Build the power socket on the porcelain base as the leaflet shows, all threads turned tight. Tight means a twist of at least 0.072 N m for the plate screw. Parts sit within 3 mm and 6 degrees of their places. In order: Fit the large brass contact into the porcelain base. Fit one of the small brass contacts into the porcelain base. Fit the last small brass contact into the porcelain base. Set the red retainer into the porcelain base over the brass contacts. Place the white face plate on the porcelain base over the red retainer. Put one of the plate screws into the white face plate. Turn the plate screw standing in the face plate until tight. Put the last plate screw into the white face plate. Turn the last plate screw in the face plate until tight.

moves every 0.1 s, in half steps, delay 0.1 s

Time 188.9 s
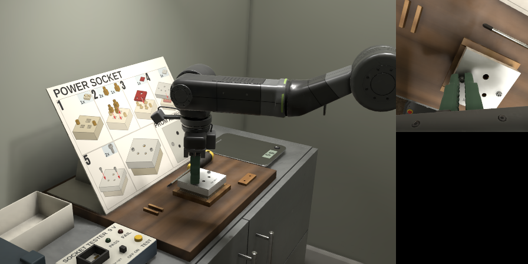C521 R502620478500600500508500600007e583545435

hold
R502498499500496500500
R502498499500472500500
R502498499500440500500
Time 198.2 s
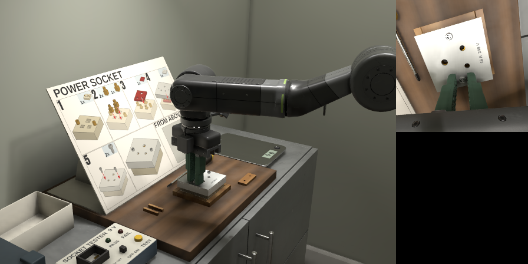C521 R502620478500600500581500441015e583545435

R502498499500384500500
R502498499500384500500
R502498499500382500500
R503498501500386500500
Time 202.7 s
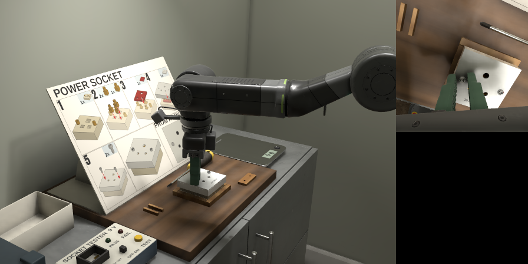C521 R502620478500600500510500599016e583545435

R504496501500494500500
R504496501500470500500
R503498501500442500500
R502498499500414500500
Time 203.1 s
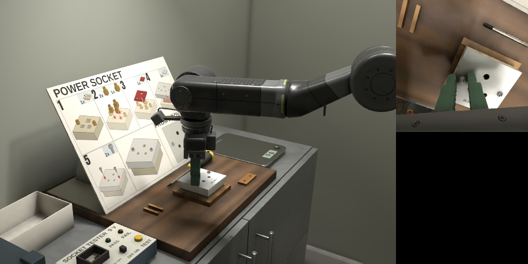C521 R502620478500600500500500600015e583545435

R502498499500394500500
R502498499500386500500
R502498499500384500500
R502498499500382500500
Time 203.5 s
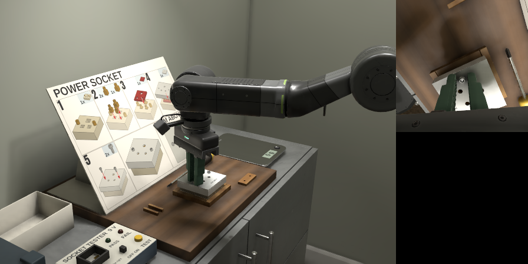C521 R502620478500600500432500573015e583545435

R504496501500382500500
R504496501500384500500
R502498499500384500500
R502498499500384500500
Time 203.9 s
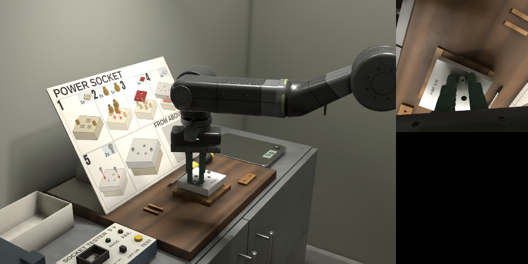C521 R503620478500600500400500493015e583545435

R502498499500384500500
R503498501500384500500
R502498499500384500500
R502498499500384500500
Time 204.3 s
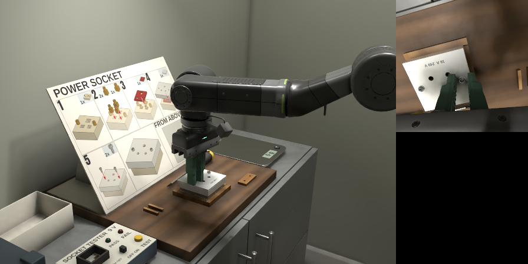C521 R502620478500600500443500418015e583545435

R502498499500382500500
R503498501500382500500
R503498501502384499500
R504498499502384499500
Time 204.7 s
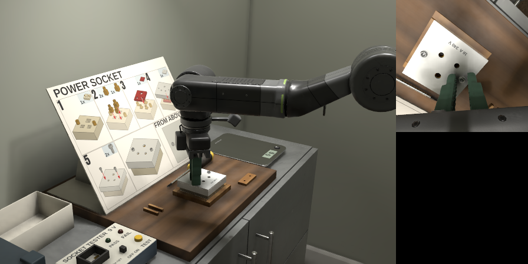C521 R502620478500600500528500404015e583545435

R503498497500384500500
R502498499500384500500
R503498501500384500500
R503498501500384500500
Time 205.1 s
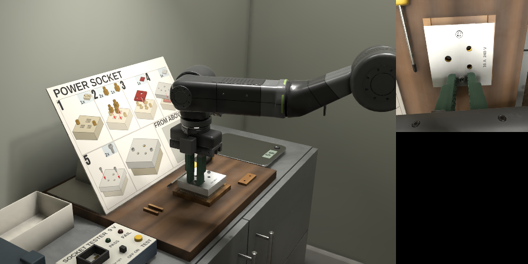C521 R502620478500600500592500461015e583545435

R502498499500384500500
R502498499500382500500
R502498499500386500500
R503498501500404500500
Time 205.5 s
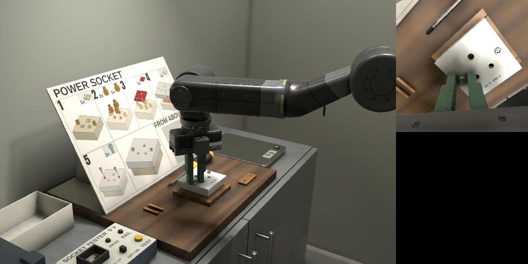C521 R502620478500600500588500547015e583545435

R502498499500426500485
R504498499500458500500
hold
hold
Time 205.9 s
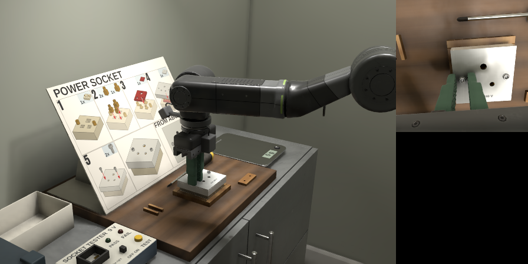C521 R502620478500600500550500587015e583545435

hold
hold
hold
hold
R502498499498530501500
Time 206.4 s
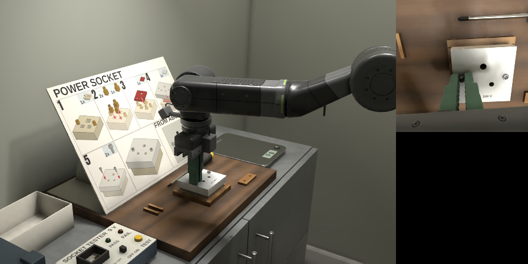C521 R503620478500600500550500587008e583545435

R502498499498562501500
R502498499501588502500
R502498499501606502500
R503498501500614500500
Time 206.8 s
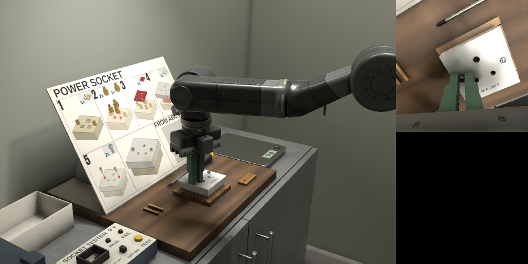C521 R502620478500600500586500550008e583545435

R503498501500616500500
R503498501500616500500
R503498501500616500500
R503498501500618500500
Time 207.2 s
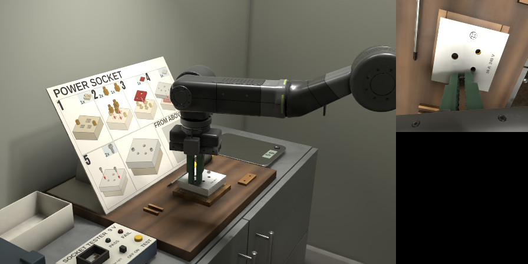C521 R502620478500600500594500465008e583545435

R503498501500618500500
R504498499500616500500
R504498499500616500500
R504498499500616500500
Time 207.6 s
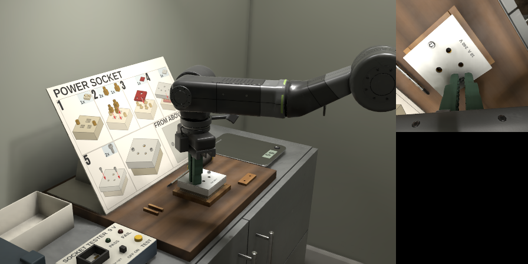C521 R502620478500600500532500405008e583545435

R502498499500616500500
R502498499500616500500
R502498499500616500500
R502498499500618500500
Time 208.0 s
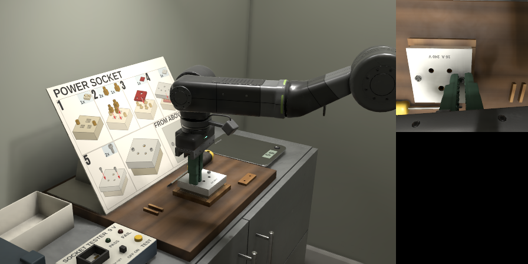C521 R502620478500600500447500415008e583545435

R502498499501618502500
R502498499501616502500
R502498499500616500500
R502498499500616500500
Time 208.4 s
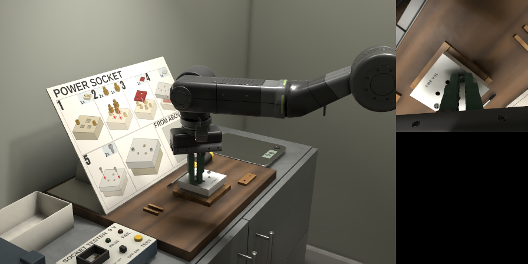C521 R502620478500600500401500488008e583545435

R502498499501616502500
R502498499501616502500
R502498499501616502500
R502498499501618502500
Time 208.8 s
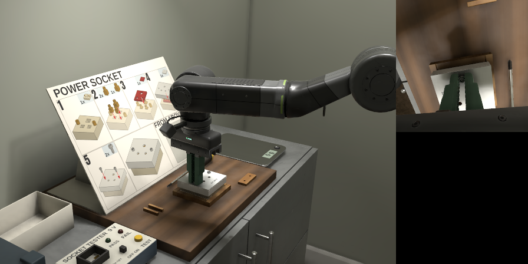C521 R503620478501600500428500569008e583545435

R502498499501614502500
R500498500501596502500
R500498500501574502510
R502498499500542500507
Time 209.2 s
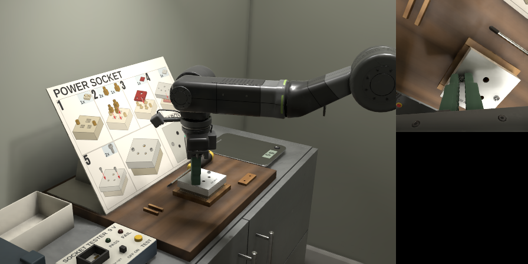C521 R503620478500600500498500600008e583545435

R502498499
hold
R503498501501494502500
R503494501501472502500
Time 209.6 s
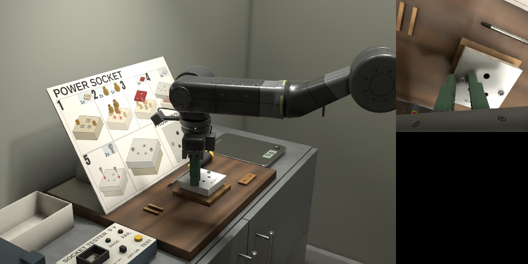C521 R502621478501600500509500600015e583546435

R502492499500444500500
R502490499500414500500
R502492499500394500500
R504492501500388500500
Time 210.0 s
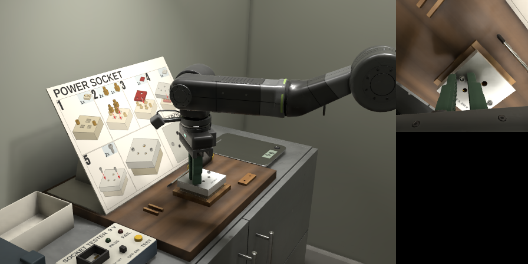C521 R502619478500600500460500592015e583545435

R502496499500386500500
R502498499500386500500
R502498499500386500485
R503498501500386500500
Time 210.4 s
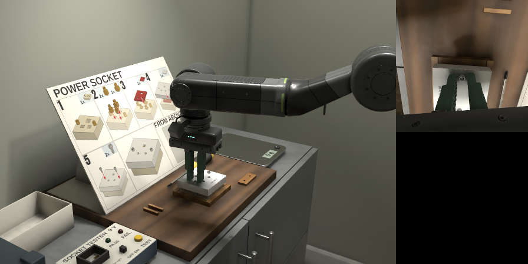C521 R502619478500600500404500529015e583545435

R503498501500386500500
R502498499500386500500
R504498499500386500500
R504498499500386500500
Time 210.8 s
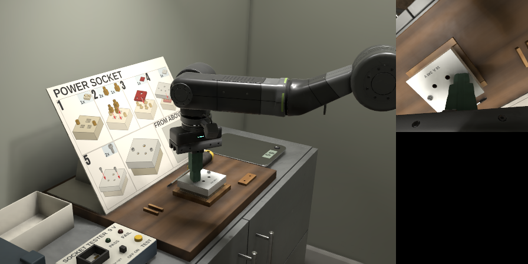C521 R502619478500600500416500445000e583545435

R502498499500388500500
R502498499500388500500
R503498501500386500500
R503498501502386499500
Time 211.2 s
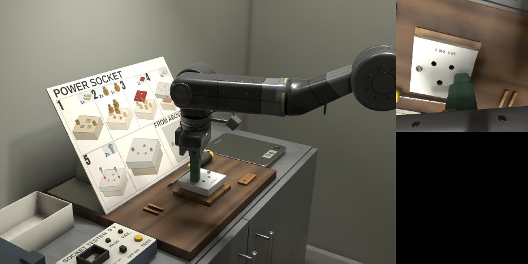C521 R502619478500600500487500401000e583545435

R502498499502386499500
R503498497500386500500
R502498499500386500500
R503498501500386500500
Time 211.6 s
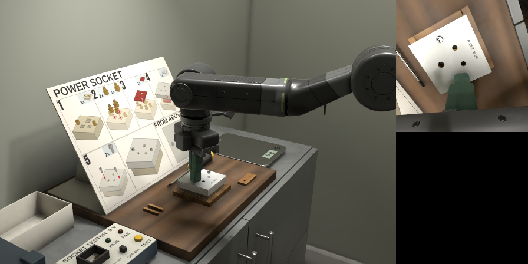C521 R502619478500600500568500426000e583545435

R503498501500386500500
R502496499500386500500
R502498499500386500500
R502498499500386500500
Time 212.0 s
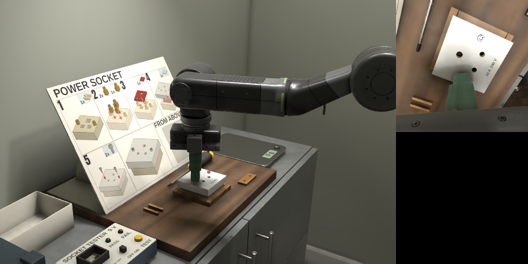C521 R502619478500600500600500504000e583545435

R503498501500390500500
R502498499500406500500
R504498499500428500500
R504502499501460502500
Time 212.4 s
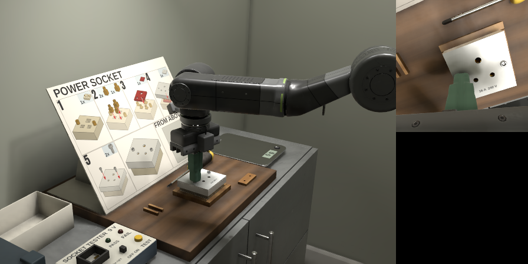C521 R502619478501600500569500572000e583545435

R503506501
R503510501500498500500
R503512501
R503514501
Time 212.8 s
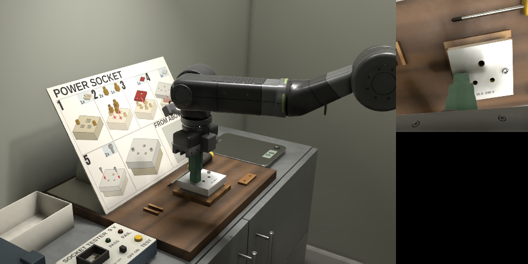C521 R502620478500600500560500580000e583545435

hold
hold
R503516501499528498500
R503518501500560500500
R503520501500586500500
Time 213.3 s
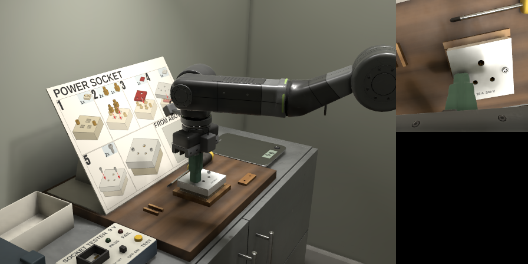C521 R502620478500600500567500575000e583545435

R503520501497604499500
R501522502497612499500
R501524502499612498500
R501526502499612498500
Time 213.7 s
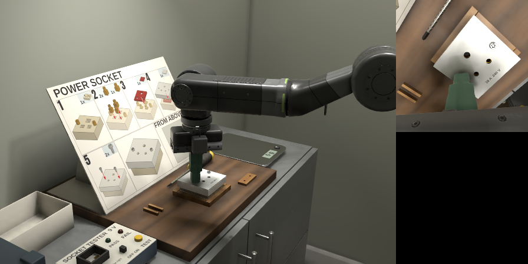C521 R502620478499600500599501512000e583545435

R501528502499614498500
R501528502499614498500
R501530502499614498500
R501532502499614498500
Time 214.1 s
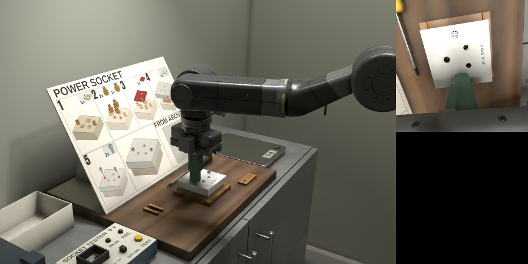C521 R502620478499600500575501434000e583545435

R501534502497612499500
R501536502497612499500
R501536502499614498500
R501538502499614498500
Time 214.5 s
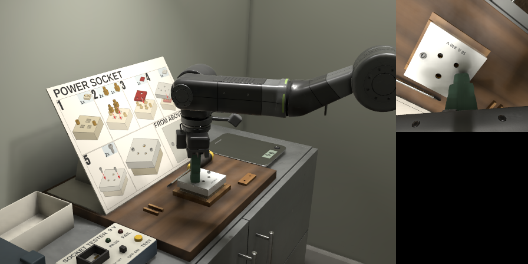C521 R502620478499600500500500400000e583545435

R501540502497610499500
R498542501497594499500
R498542501499578498500
R498542501499572498500
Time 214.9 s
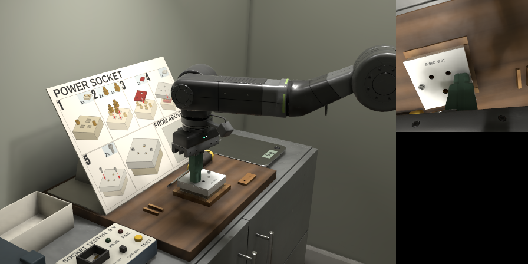C521 R502620478499600501429499429000e583545435

R498542501497574499500
R498542501497576499500
R498542501497578497500
R498542501497578497500
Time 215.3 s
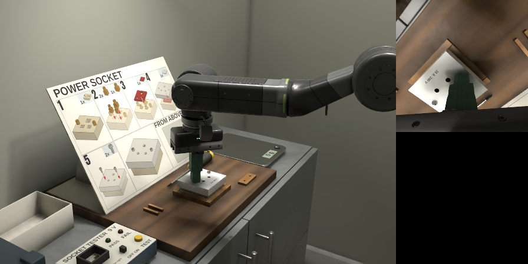C521 R502620478499600501403499476000e583545435

R497542499499578498500
R497542499499578498500
R497542499499576498500
R495542498500576500500
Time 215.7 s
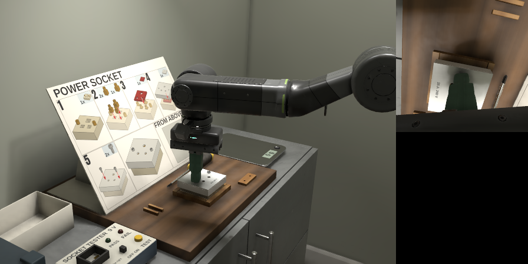C521 R503620479500600500406500533000e583546435

R495542498500578500500
R493542498497578499500
R493542498497576499500
R491542499500576500500
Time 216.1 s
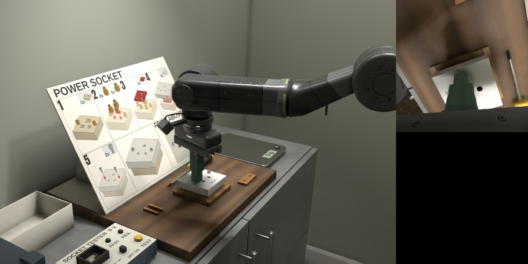C521 R503620479500600500438500578000e583546435

R491542499500578500500
R491542499500578500500
R491542499500572500500
R490542502500546500500
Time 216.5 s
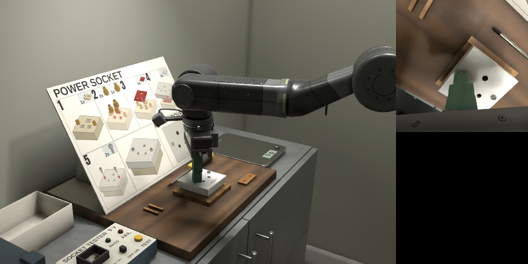C521 R503620478500600500489500599000e583546435

R490542502
hold
hold
R490518502500502500516
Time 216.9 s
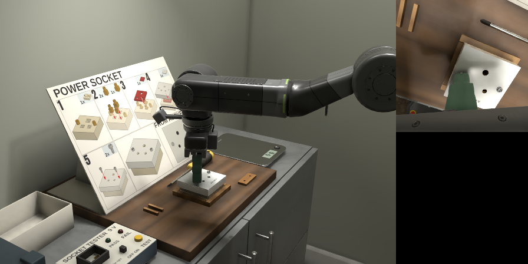C521 R503620478500600500508500600000e583546435

R492496501500500500500
R496484501501484502500
R513476502500462500500
R526476501501436497500
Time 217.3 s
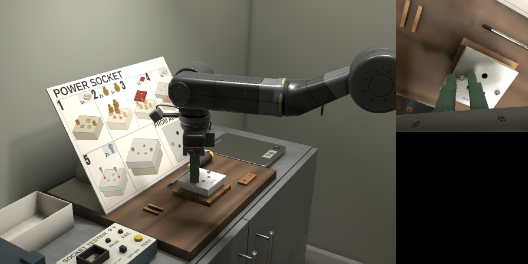C521 R502618479501600500499500600016e583546435

R530480502501416497534
R532482501501408497500
R534482505502406495500
R531482504506404493500
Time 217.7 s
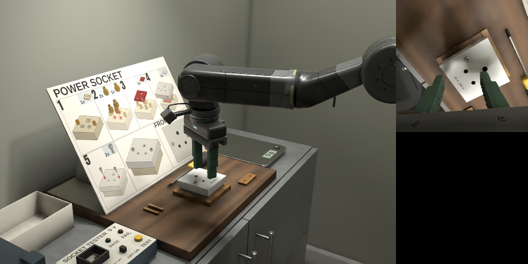C521 R509614479503600502440500580050e587541434

R530484502509404495500
R530484502511404496500
R530484502515406495500
R528486500523408498500
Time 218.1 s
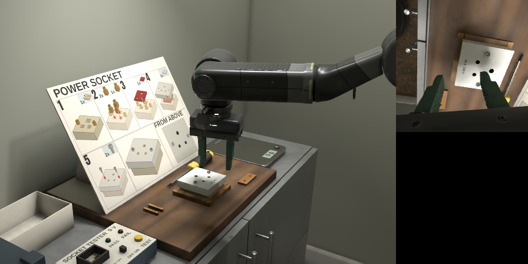C521 R515610480502599512402499519050e594535431

R523486498529408502500
R519486495532410507500
R517488494533414515500
R514488491531416521500
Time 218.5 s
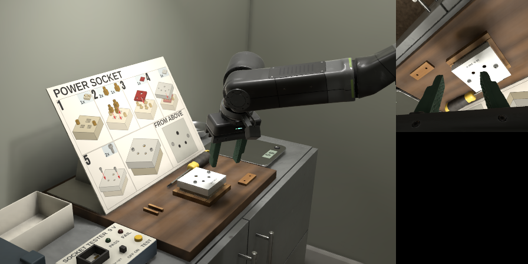C521 R519608479484594530412500452050e606526425

R512488487528422524500
R509490490519442523500
R506492493513462517500
R503496497505482509500
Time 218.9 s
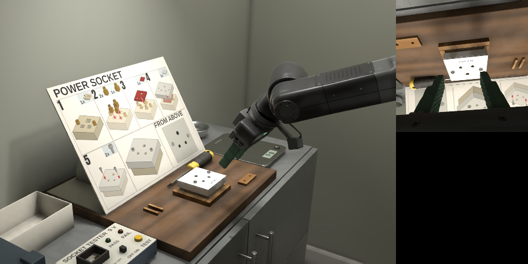C521 R522605477453583530447500415050e623519421

R501498497501494502500
hold
hold
hold
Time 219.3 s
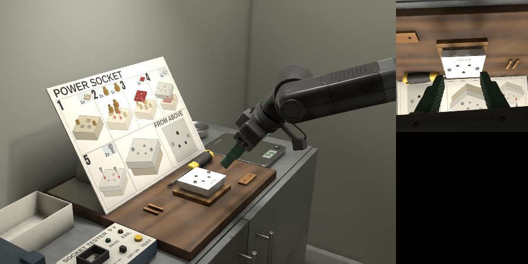C521 R522605477450582528452501412050e625518421

hold
hold
R502500499
hold
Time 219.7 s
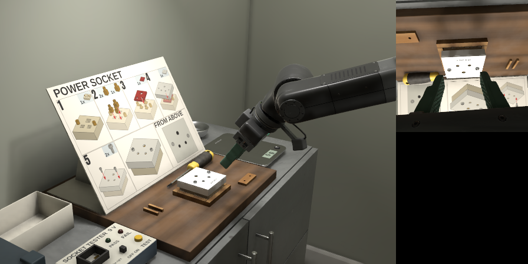C521 R522605477450582528452501412050e625518421

hold
hold
hold
hold
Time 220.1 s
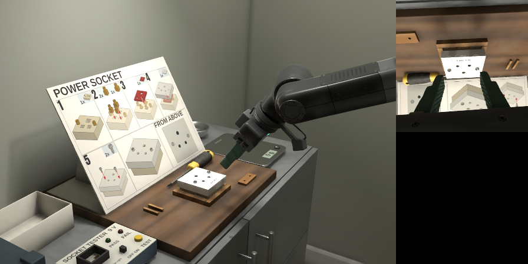C521 R522605477450582528452501412050e625518421

done
